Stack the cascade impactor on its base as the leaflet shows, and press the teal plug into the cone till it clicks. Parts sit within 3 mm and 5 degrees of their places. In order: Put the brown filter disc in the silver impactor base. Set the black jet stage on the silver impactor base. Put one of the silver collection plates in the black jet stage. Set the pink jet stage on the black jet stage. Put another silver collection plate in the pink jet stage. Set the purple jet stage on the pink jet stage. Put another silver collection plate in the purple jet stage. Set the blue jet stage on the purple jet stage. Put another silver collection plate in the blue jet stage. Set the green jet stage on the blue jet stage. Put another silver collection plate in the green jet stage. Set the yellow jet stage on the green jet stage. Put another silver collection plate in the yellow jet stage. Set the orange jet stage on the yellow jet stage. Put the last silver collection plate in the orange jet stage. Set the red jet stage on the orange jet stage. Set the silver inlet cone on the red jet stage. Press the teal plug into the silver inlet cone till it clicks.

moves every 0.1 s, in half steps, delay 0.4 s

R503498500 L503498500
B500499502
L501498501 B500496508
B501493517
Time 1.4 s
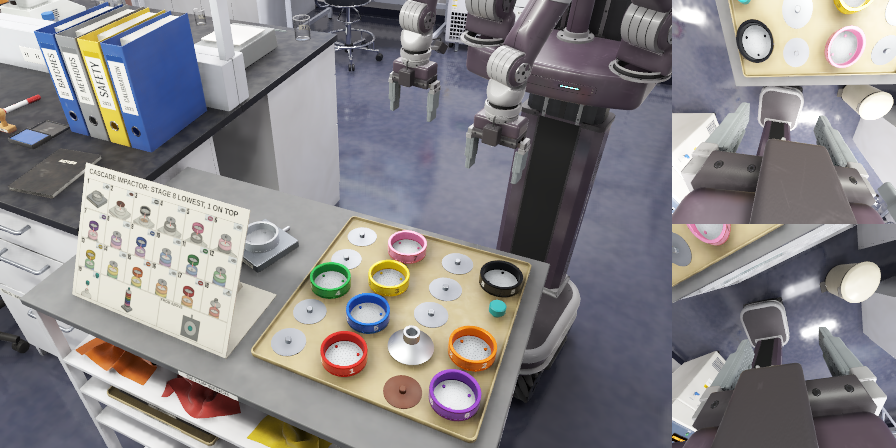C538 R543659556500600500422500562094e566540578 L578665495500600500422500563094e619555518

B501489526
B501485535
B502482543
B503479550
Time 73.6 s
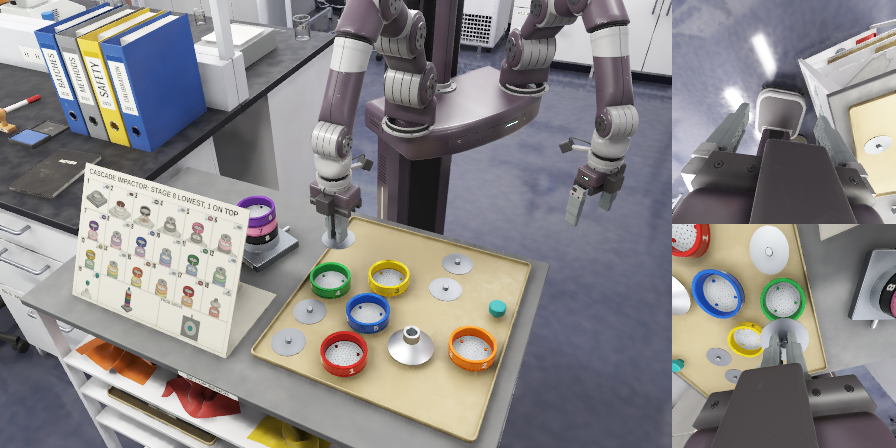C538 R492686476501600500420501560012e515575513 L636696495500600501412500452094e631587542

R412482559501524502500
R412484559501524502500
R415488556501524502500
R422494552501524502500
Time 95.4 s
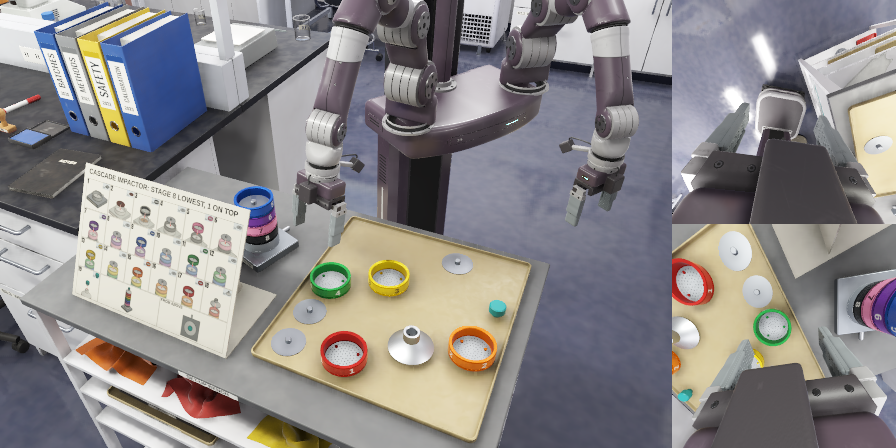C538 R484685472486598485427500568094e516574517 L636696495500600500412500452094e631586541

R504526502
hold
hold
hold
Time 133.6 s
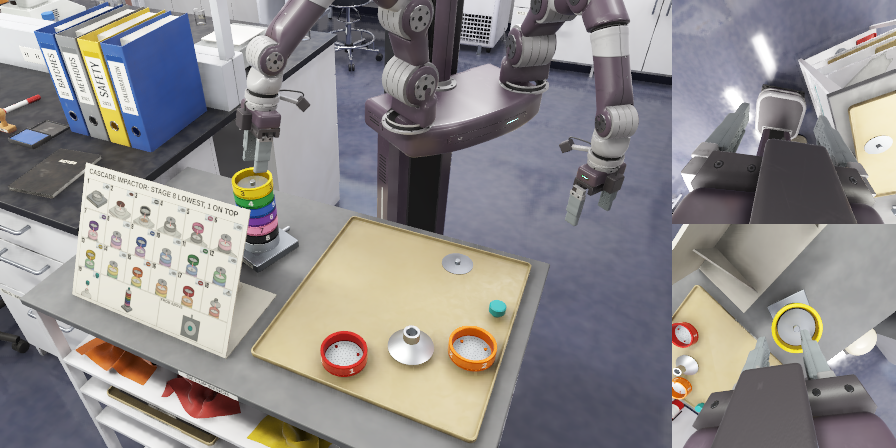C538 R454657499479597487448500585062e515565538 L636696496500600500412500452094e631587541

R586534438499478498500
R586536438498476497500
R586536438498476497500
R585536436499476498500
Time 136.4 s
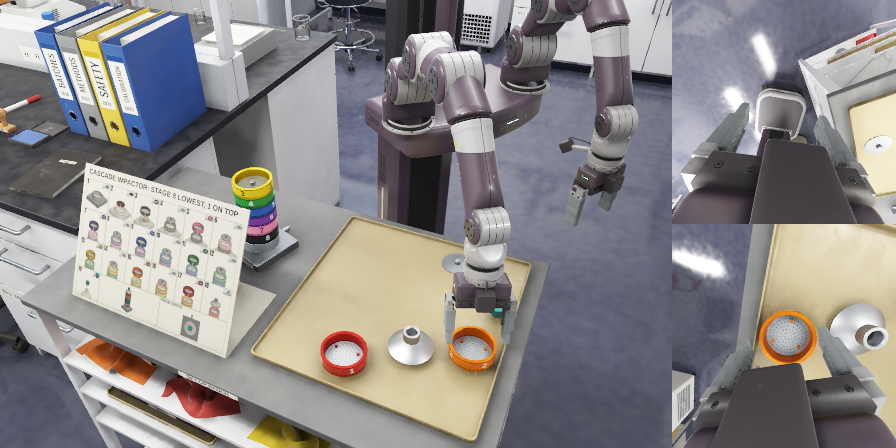C538 R559705417499597476400500504094e551605484 L636696495500600500412500452094e631586541

R499534506
R500522504
hold
hold
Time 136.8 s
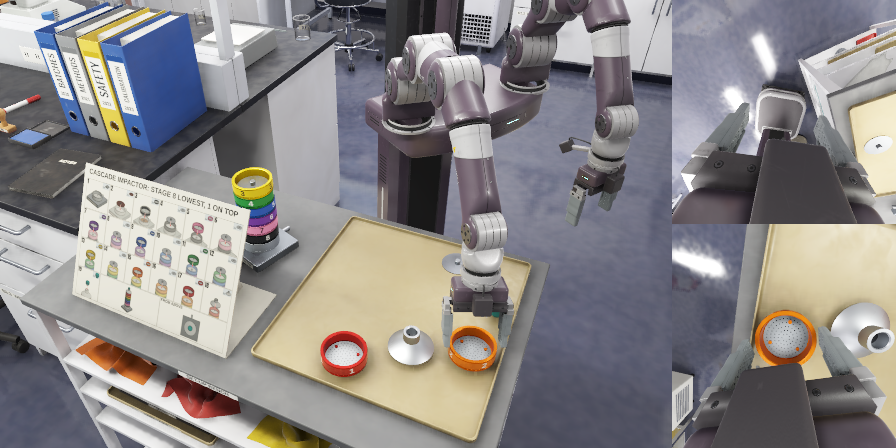C538 R558709418499597476400500504094e551607483 L636696495500600501412500452094e631586541

R501496502500500500487
R501498502
hold
hold
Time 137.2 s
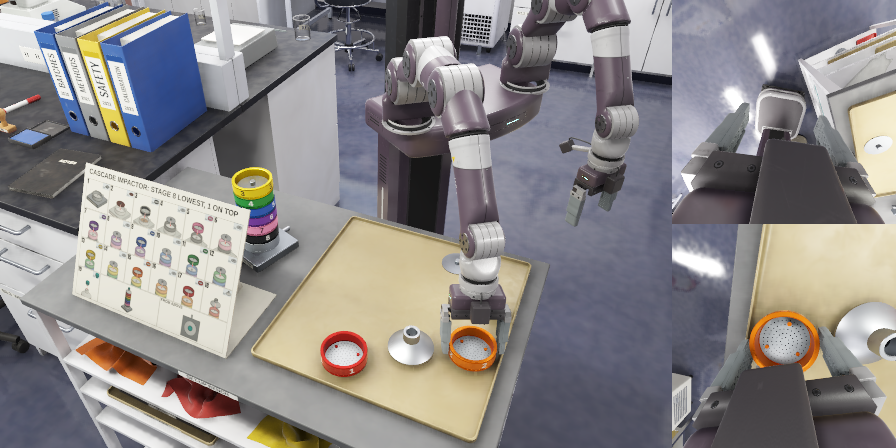C538 R558713418499597476400500504094e551610482 L636696495500600501412500452094e631586541

R501494502
R501480502
R501460502
R501438502
R499428503
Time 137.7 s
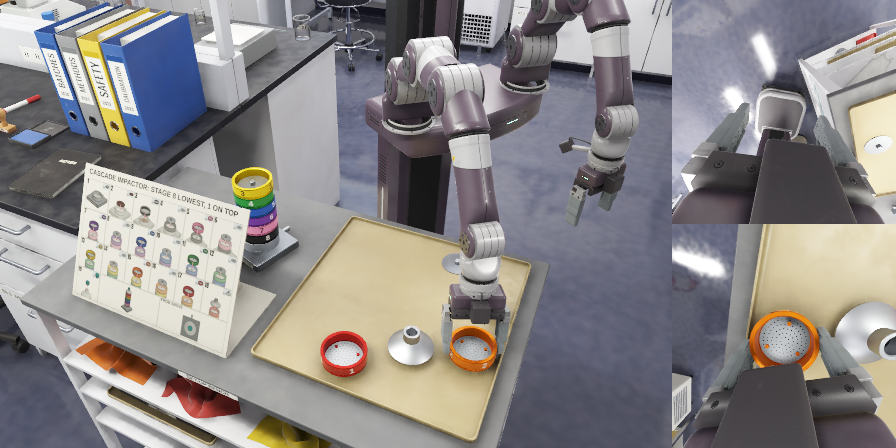C538 R558713418499597476400500504090e551610482 L636696495500600501412500452094e631586541

R499450503
R501478502
hold
hold
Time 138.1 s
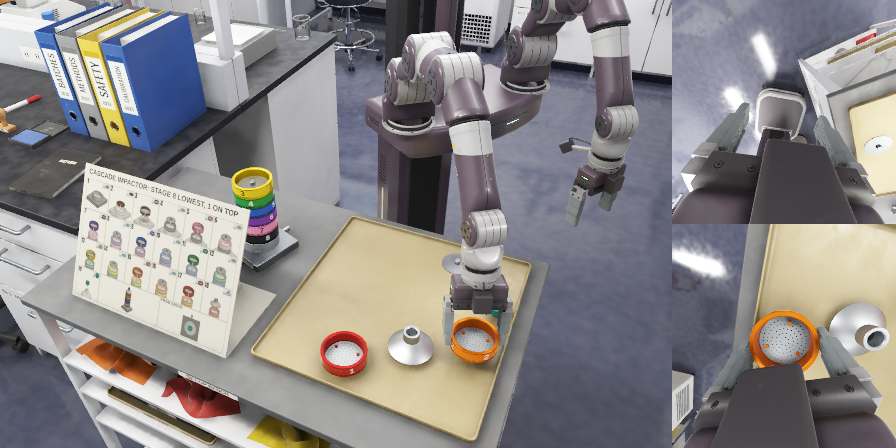C538 R558705418499597476400500504090e551605484 L636696495500600501412500452094e631586541

R484486515498504501500
R464474533498510501500
R441464549500516500500
R427460561502520499500
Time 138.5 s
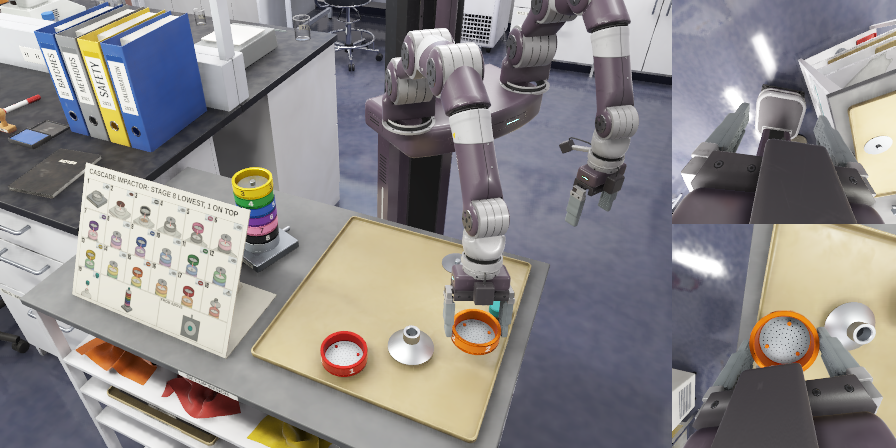C538 R558701418499597476400500504090e551602486 L636696495500600501412500452094e631586541

R421458567502522499500
R420458565501522502500
R419458566501522502500
R420458568501522502500e462450541 Le501504497
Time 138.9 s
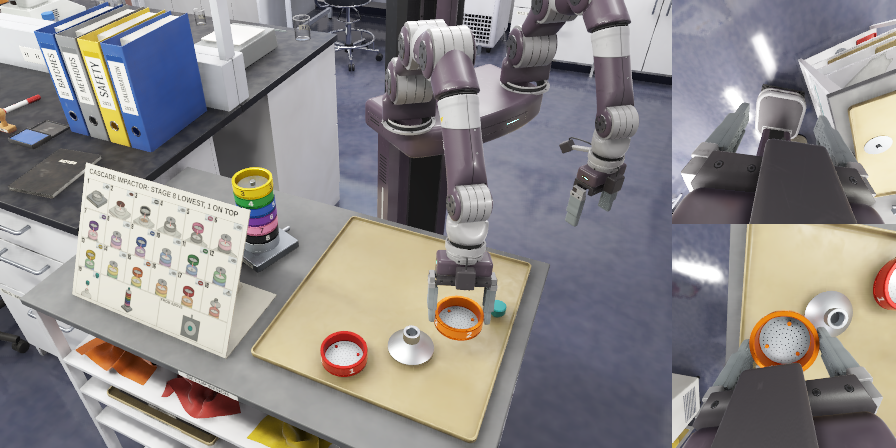C538 R549696425497597476401500513090e547595489 L636696495500600501412500452094e631586541

R420458568501522502500
R419456566501522502500
R419458566500524500500
R419458566500524500500
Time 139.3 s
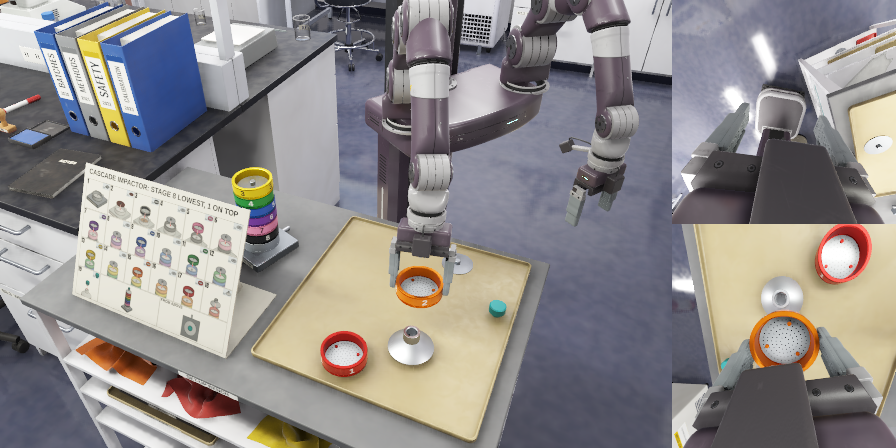C538 R531688439494597476404501528090e539584499 L636696495500600501412500452094e631586541

R420458568503522501500
R419458566503522501500
R419458566501524502500
R417458567501524502500
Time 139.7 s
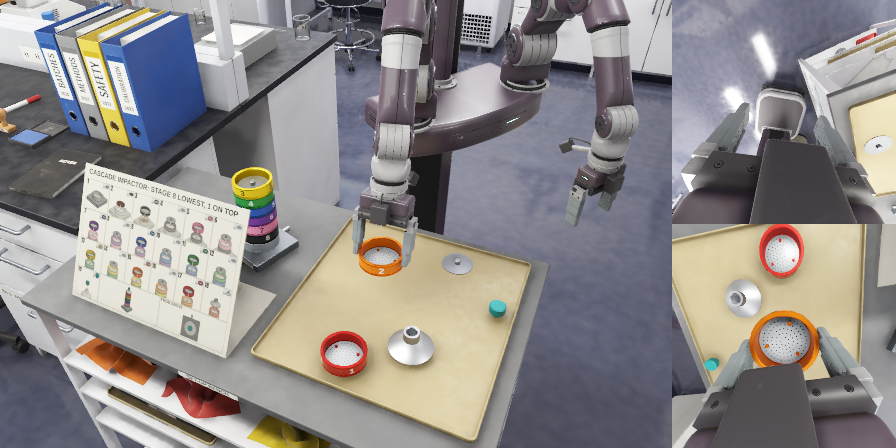C538 R514680452490597477410501544090e531574510 L636696495500600501412500452094e631587541

R418456569501522502500
R419456566501522502500
R419458566501524502500
R419458566501524502500
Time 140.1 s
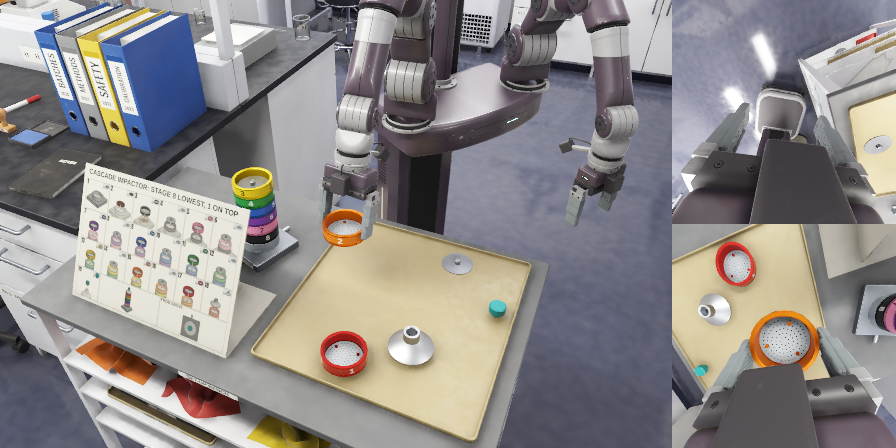C538 R496672466487597480419501558090e526568521 L636696495500600501412500452094e631587541

R417458567501522502500
R418458569501522502500
R417458567501522502500
R419462566501524502500
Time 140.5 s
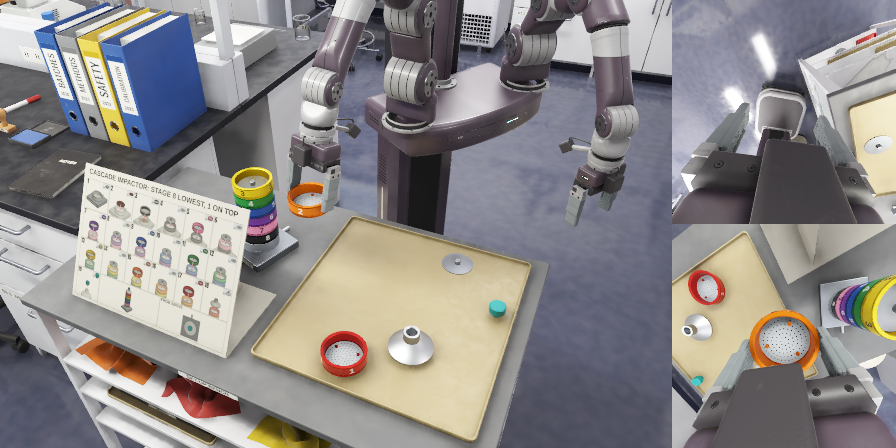C538 R479664480484597483429501571090e523565530 L636696495500600501412500452094e631587541

R420474565501524502500
R425490562501520502500
R450510544501514502500
R475524523
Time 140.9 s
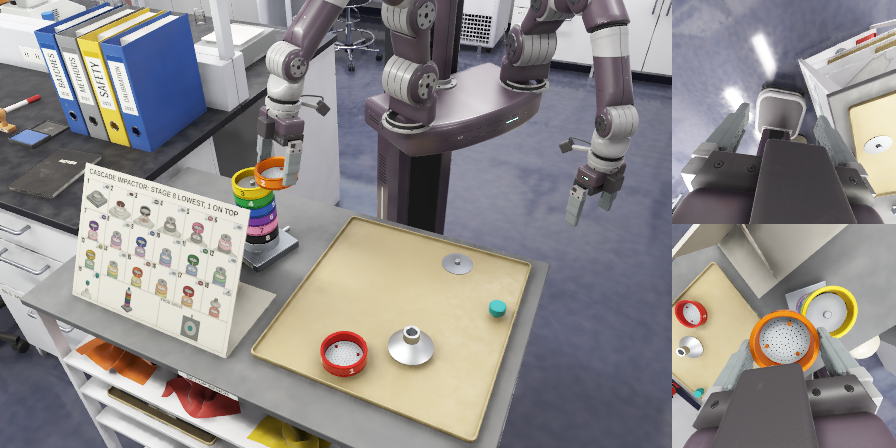C538 R464657492481597485440501580090e519563537 L636696495500600501412500452094e631587541

R492518510
hold
hold
hold
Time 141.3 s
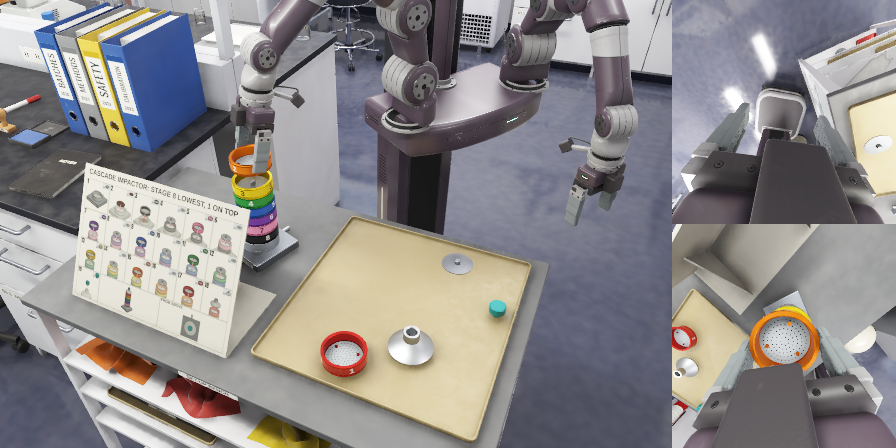C538 R449657504479597489452500588090e513564539 L636696495500600500412500452094e631587541

hold
R501512502
R504526502
R504528502
R504518502
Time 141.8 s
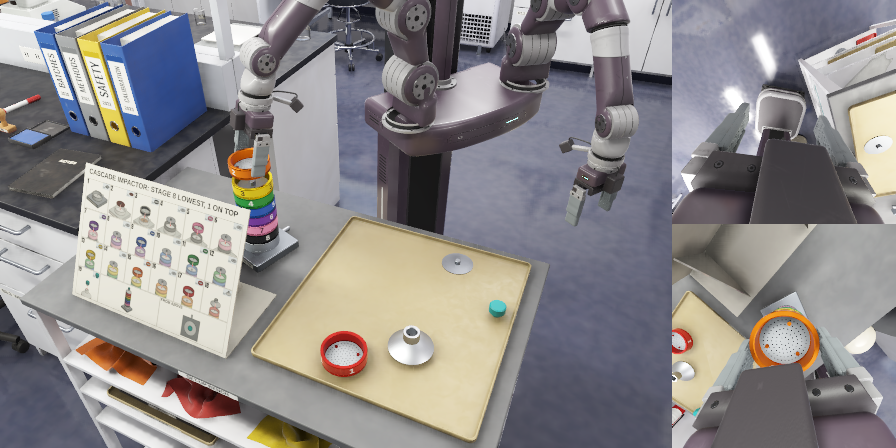C538 R448658505479597489452500588090e511565538 L636696495500600501412500452094e631587541

hold
R502502503500502500514
R502500503
R502500503500500500500
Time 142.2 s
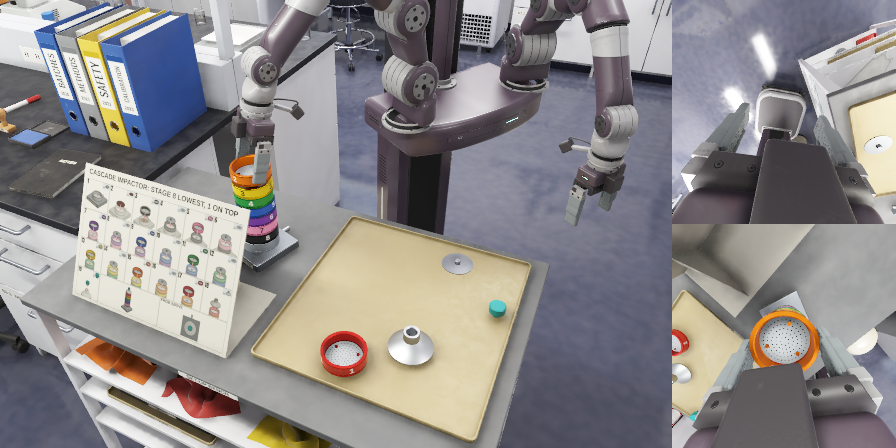C538 R448663504479597489452500588090e509567537 L636696495500600501412500452094e631587541

R501498502
hold
hold
hold
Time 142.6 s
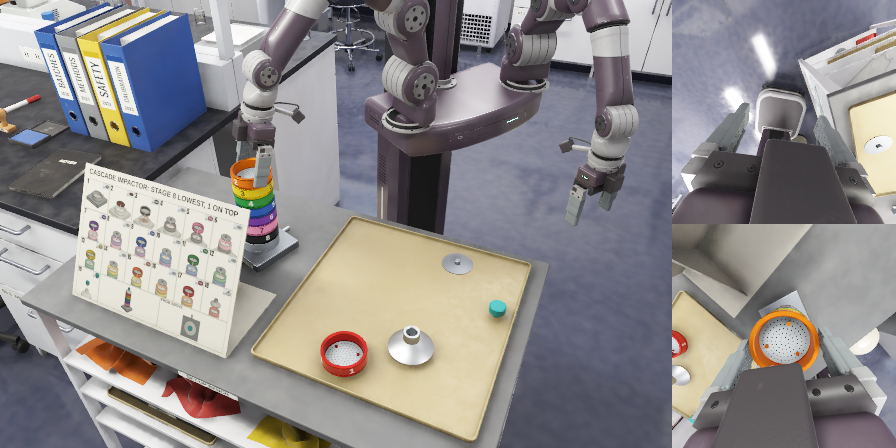C538 R448665505479597489453500588094e509567537 L636696495500600500412500452094e631587541

R501476502
R501450502
R510422501500498500500
R522414498500494500460
R554444492502484499460
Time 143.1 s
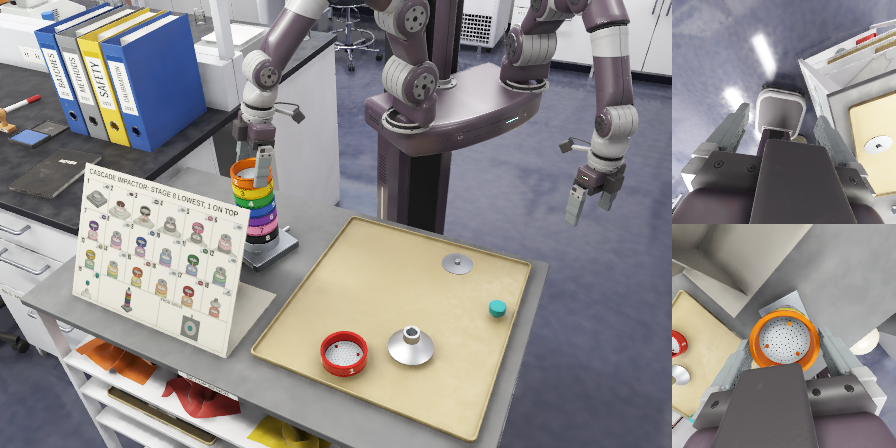C538 R448665504479597489453500588094e509567537 L636696495500600501412500452094e631587541

R585486484502476499460
R600520479501472497476
R601538481501472497500
R600546482501472497500
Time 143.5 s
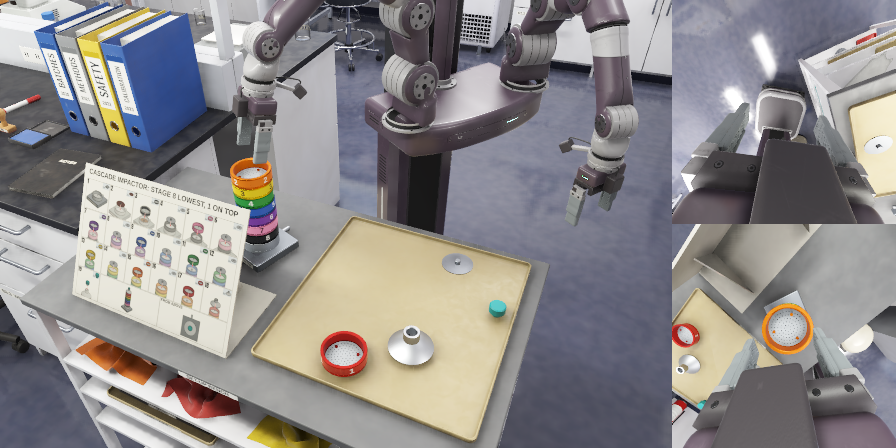C538 R452649504478597488450500587064e516563540 L636696495500600500412500452094e631587541

R599548484501472497500
R599550484502472496500
R599550484502472496500
R598550483501472497500
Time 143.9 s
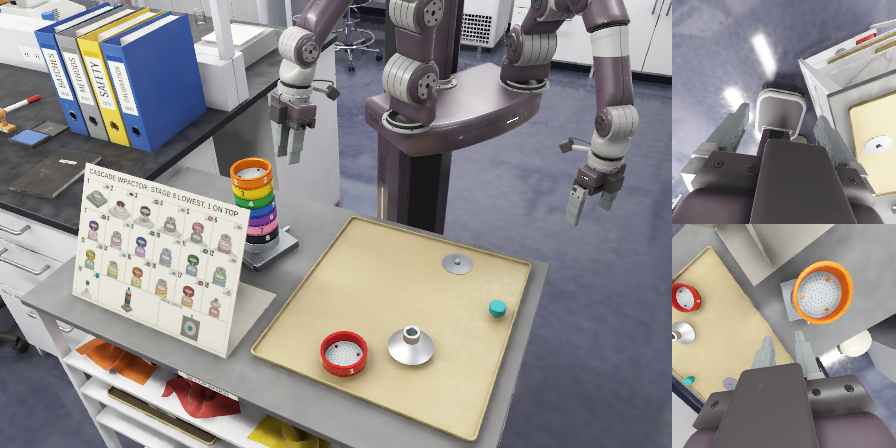C538 R472654499481597485434499575030e527560543 L636696495500600501412500452094e631587541

R598550483501472497500
R599550484500472496500
R599550484500472496500
R599550484501472497500
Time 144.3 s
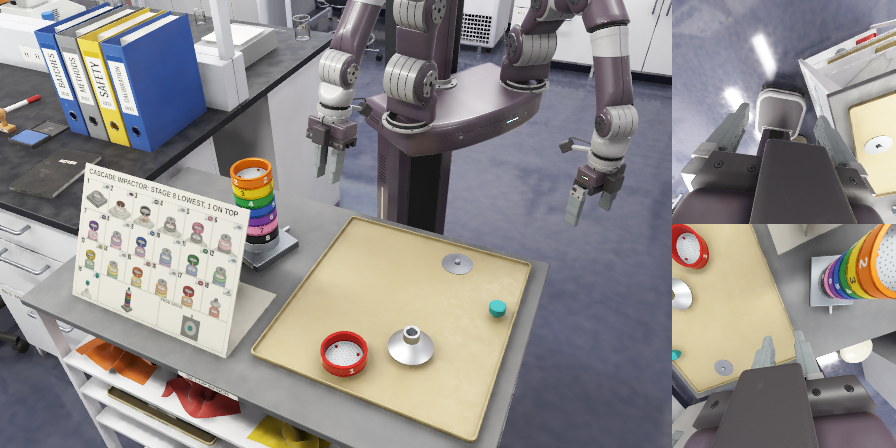C538 R492665495485598484420498560030e531561543 L636696495500600501412500452094e631587541

R599550484501472497500
R599550484500472496500
R601550483500472496500e525524442 Le500502500
R602552485500472496500
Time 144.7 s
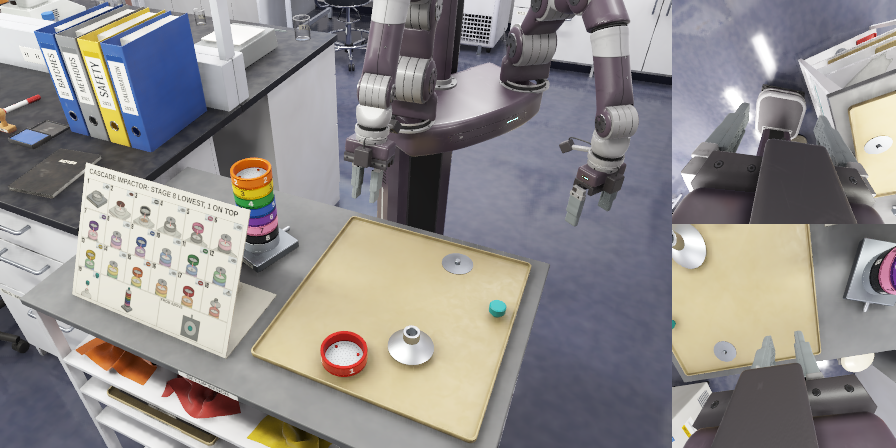C538 R513676491489598483410498543030e533563538 L636696495500600500412500452094e631587541

R602554485500472496500
R600554486501472494500
R597552488501474494500
R592556489500474496500
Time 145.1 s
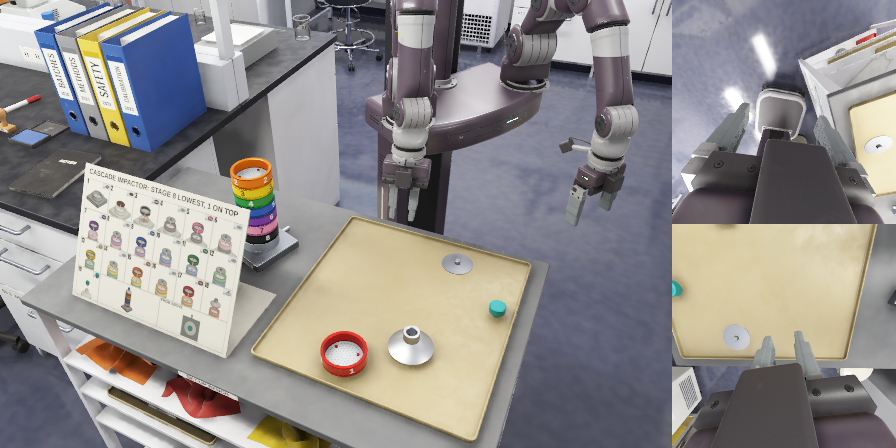C538 R533687486493598482403497525030e538567529 L636696495500600501412500452094e631587541

R583556490501476497500
R559550496501484497500
R532540498500490496500
R514524503
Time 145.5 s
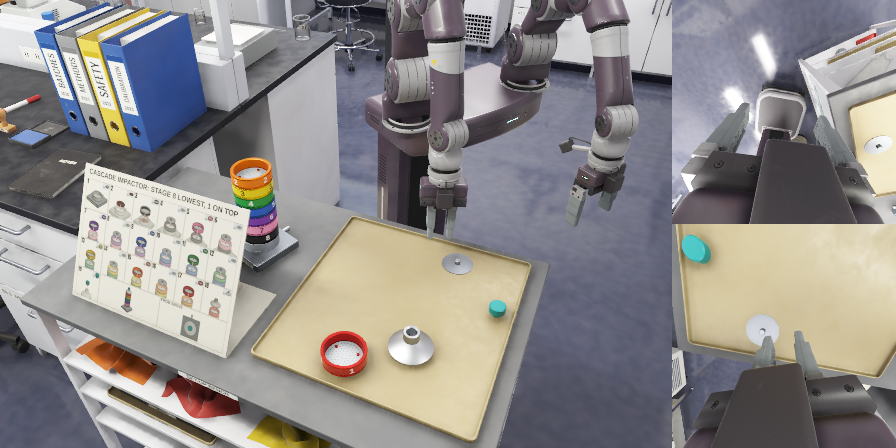C538 R553698482498598482400499506030e547577521 L636696495500600500412500452094e631587541

hold
hold
R501498502500500500500
hold
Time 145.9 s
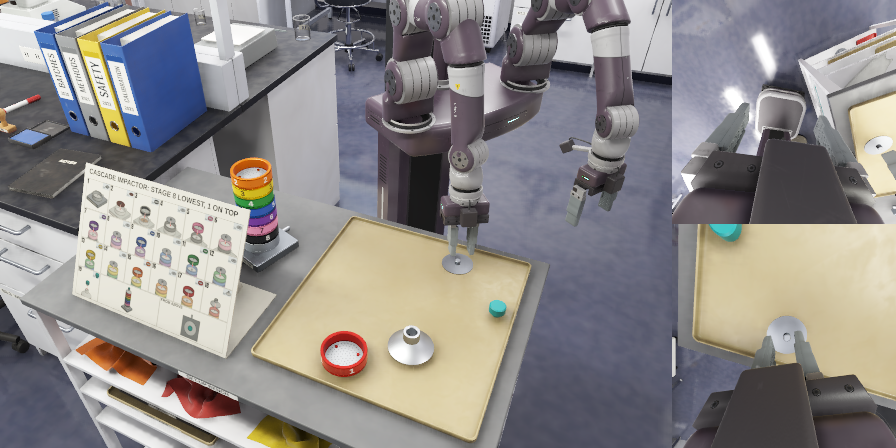C538 R564708480500599483400500495030e554587516 L636696495500600500412500452094e631587541

hold
hold
hold
hold
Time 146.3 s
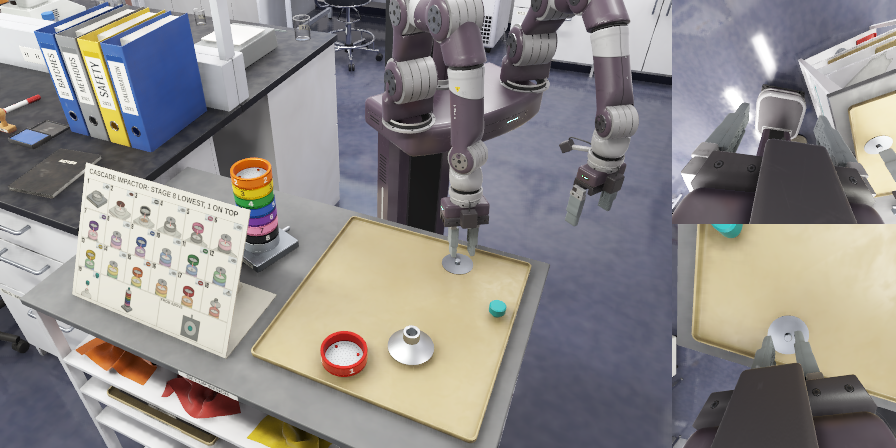C538 R564709481501598483400500495030e555588515 L636696495500600500412500452094e631587541

R493512504
R490528506
R492532505
R498526504
R499516503
R501504502
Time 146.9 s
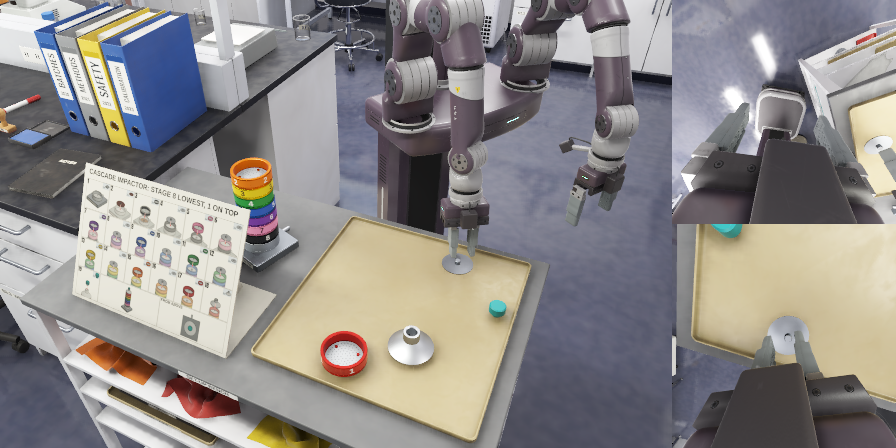C538 R564710481501599483400500495030e555589515 L636696495500600500412500452094e631587541

hold
R501496502500500500476
hold
hold
